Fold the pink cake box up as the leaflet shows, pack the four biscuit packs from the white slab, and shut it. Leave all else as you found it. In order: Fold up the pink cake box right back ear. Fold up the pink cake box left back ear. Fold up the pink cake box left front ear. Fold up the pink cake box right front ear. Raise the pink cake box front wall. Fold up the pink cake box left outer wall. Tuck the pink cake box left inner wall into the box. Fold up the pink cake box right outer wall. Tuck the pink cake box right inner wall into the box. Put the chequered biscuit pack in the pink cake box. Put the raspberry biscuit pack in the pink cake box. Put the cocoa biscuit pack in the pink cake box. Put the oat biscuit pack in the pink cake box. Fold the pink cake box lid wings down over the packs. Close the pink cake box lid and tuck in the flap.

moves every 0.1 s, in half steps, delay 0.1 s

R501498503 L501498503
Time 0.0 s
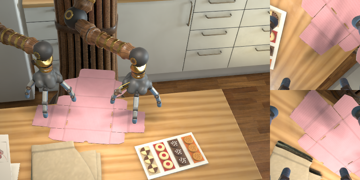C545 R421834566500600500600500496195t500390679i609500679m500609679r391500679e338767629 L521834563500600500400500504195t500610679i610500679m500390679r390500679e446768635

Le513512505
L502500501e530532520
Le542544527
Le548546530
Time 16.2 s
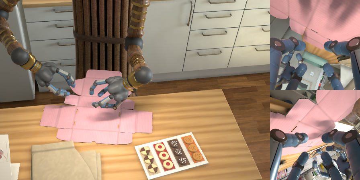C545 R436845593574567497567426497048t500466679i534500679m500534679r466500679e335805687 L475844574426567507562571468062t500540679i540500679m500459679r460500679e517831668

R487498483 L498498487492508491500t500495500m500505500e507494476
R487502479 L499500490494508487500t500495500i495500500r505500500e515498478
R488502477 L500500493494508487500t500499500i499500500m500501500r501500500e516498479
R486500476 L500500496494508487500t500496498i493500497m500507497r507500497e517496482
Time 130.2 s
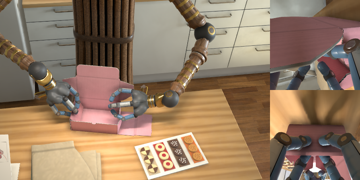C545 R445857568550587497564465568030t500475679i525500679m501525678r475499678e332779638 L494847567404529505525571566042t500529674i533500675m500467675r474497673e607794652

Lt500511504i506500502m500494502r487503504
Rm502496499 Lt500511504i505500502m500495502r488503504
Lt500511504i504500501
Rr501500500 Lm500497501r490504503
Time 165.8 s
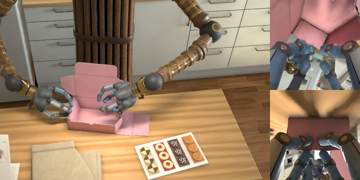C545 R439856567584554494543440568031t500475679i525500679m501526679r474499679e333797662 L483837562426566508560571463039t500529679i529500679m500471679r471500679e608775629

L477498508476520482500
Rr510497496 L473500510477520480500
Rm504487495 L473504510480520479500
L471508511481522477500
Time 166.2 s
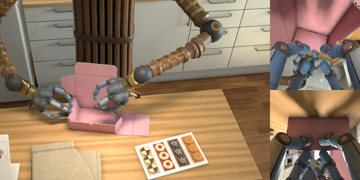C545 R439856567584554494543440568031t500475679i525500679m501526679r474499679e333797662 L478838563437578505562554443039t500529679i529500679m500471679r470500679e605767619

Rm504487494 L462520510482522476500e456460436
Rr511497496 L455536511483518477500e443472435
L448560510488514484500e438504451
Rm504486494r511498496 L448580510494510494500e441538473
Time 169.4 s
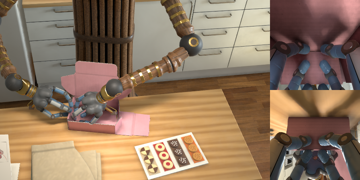C545 R439856567585553494542440568027t500475679i525500679m500522678r477500678e333798663 L452867567438578504551544426038t500530679i529500679m503473678r473502678e583783612

R510516503500500493500m502490496r506498498 L485506505m490490504
R510514503500500496500m502491496r505498498 Lr489493504
R511512501501500498500m502492497 Lm490490504r489492504
R511512501500500500500r504498499 L484504504m489489504r488492504
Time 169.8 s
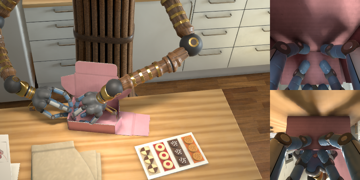C545 R439856567588548494539438568027t500475679i525500678m500522678r478500678e336801665 L452867567438578504551544426038t500530678i529500679m502472678r473501678e583783612

Rm502493497 Lt500500501
Rr503498499 Lm488488504r487492504
Rm502494497 Lr487492504
Ri499501501m502495498r502499499 Lm488488504r487491504
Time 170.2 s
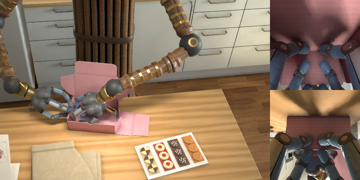C545 R439856567588547494538438568027t500475679i525500678m500522678r477500678e336801665 L452867566438579504551544426037t500528679i529500679m501472678r472501678e583783612

R511512504501500503500 L494502506r486491504e495494493
R510514503500500507500m502496498 L509498505t500502501m488487504
R508514502499500509500r502499500 L515488502501500498500t500503501
R507512504500500507500i501500501m503496498e495488485 L518480501499500497500
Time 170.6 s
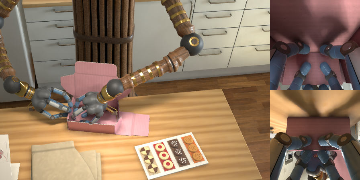C545 R438856567587550494540439568029t500475679i524501679m499524678r476501678e335799664 L454867566439579504551543426044t500530679i529500679m493466681r464495681e585781612

R505512503500500507500r502497500 L518474501500500493500t500503500i503500500m495491501r493497502
Ri500499500 L523468500499500486500t500500499i501500500m497496500r501502500
Rm505495499 L526456499499500478500t500504500i505500500m508503498r504506498
L532444497498500471500t500501500i501500500m511509498r509507497
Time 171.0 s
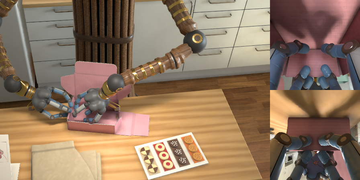C545 R438856567586551494541440568030t500475679i525500680m499525678r476502679e334798663 L459860566447585503555537425053t500532679i531500679m490459681r461495682e587773608

Rr502495500 L540430498501500475500t500506500i506500500m510503498r502505497e506422462
Rr502495499 L549418498501500487500t500506500i506500500r499502499e528428484
Rm506495498 L555422497503496502500m501497499r496501499e549456514
R507510504r502494499 L556440495509490517500t500508500i509500500m500492500r492500500e562494545
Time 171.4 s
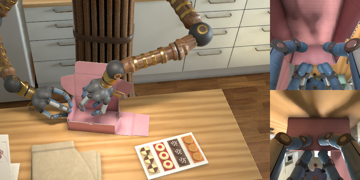C545 R438856567586551494541439568030t500475679i524500679m498525679r475502679e334798663 L469844565456590502560531427056t500538679i537500679m500463679r463500679e594759605

L549462491516484525500t500510500i511500500m500488500r489500500e559522559
Rm507495499 L539478492519480527500i510500500m500490500
Rm507496499 L532490493520480525500
R503512502501500503500r502494500 L527496490521480524500
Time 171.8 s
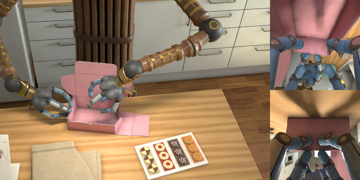C545 R438856567586551494541439568029t500475679i524500679m499524678r475501678e334798663 L477837564440580505562551440076t500548679i548500679m500452679r452500679e605765618

L526500492522480522500
L526502492521478519500
R505512503m508497499 L525502493521478519500
L521502496524480518500
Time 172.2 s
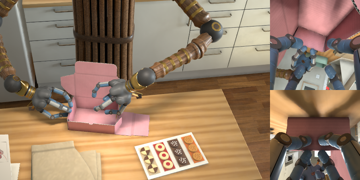C545 R438856567586551494541439568029t500475679i524500679m499524679r475501679e334798663 L482837562427568507561569461077t500548679i549500679m500451679r452500679e608775628

L517502498527480518500e501532531
L516502500528480516500
Rm508498499 L514502503527482513500
L515502506527482513500
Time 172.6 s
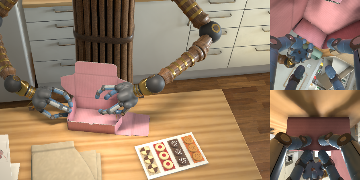C545 R438856567586551494541439568029t500475679i524500679m499524679r476501679e334798663 L485837561418557508556582485077t500548679i549500679m500451679r452500679e608781635

Rm509498499 L511502509530482512500
Rr501493500 L511502509531484511500e497516517
L508502509531484511500e498512512
L508502509531484511500
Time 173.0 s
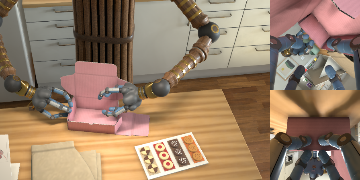C545 R438856567586551494541439568029t500475679i524500679m499524678r476501679e334798663 L487837563413548509549587512077t500548679i549500679m500451679r452500679e608785641

L507502511531484511500
Rm509498500 L505500515532486509500
L505500515532486509500
Rm509499500 L505502512531484511500e500512516
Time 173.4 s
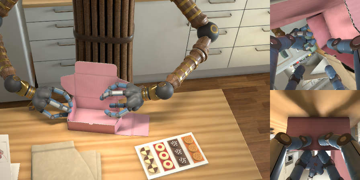C545 R438856567586551494541439568029t500475679i524500679m499524679r476501679e334798663 L489837566408539509539584538077t500548679i549500679m500451679r452500679e608789645

L506502513531484511500e502510517
L506500513530486508500e500512521
Rm510499500r500492500 L504510514521490507500e496516519
L503526515505496503500e491518516
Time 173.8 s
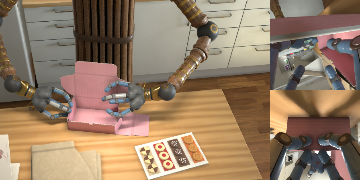C545 R438856567586551494541439568029t500475679i524500679m499524679r476500679e334798663 L489838568405531506529576559077t500548679i549500679m500451679r452500679e609791650

L502532513497502501500e488518509
L499528506
Rm510500500 L499520497
L501514489501500503500
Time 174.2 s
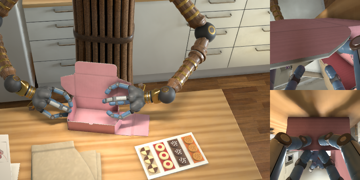C545 R438856567586551494541439568029t500475679i524500679m500524679r476500679e334798663 L490844569405531507529576558074t500545679i549500679m500451679r452500679e607794652

L502514485504498505500t500504501
L500516484511496504500t500506501
Rm510501500 L498518487512496502500t500508501
L497518494511496501500t500508501
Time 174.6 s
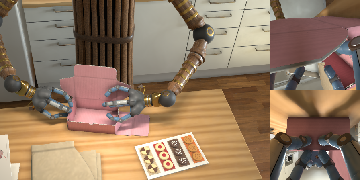C545 R438856567586551494541439568029t500475679i524500679m500524678r476500679e334798663 L490845566405529507526571565074t500545678i549500679m500451679r456497678e604795649

L498518496508496502500t500509501r495504501
Rm511501501 Lr492505501
Rr500492501 Lt500509502r489506502
Lt500510502r487507502
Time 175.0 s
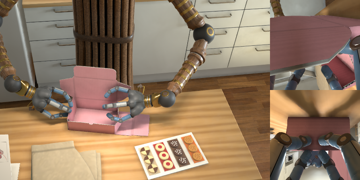C545 R438856567586551494541439568029t500475679i524500679m500524678r475500679e334798663 L490845565405530506526568568075t500546678i549500679m500451679r459494678e605794648

Lr486508502
Lt500510502r485509502
Lr485509502
Rm511502500r499492500 Lt500510502r485510502
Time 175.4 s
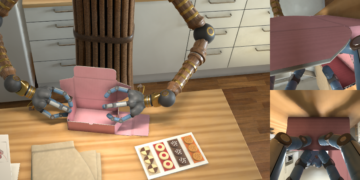C545 R438856567586551494541439568029t500475679i524500679m500524679r476500679e334798663 L490845565405531506527569568077t500548679i549500679m500451679r455496678e605794648

Lt500510501r485511501
Lr485512501
R503508502502500508500t500498500i502500500m511503501r497492501 L498518503r485512501
R501502503503500515500t500499500i501500499r498492501 L497520505r485512501
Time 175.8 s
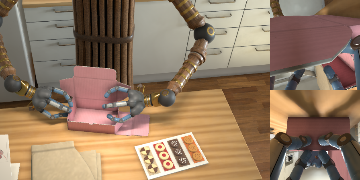C545 R438856567585552494542440568030t500475679i525500679m500525678r475500679e333797663 L490845565405531506527569567078t500549679i549500679m500451679r453498678e605794648

R505500503501500526500t500497500i504500500m511506501r495492501 L499520506r485512501
R515500502503500534500t500500499i501500500m510504501r497492501 L498520508r485512501
R520500502503498539500t500495500i505500500m510509501r491493501 Lr485512501
R521506503502498540500t500499500i501500500m508507502r493494502e489426415 Lt500509502
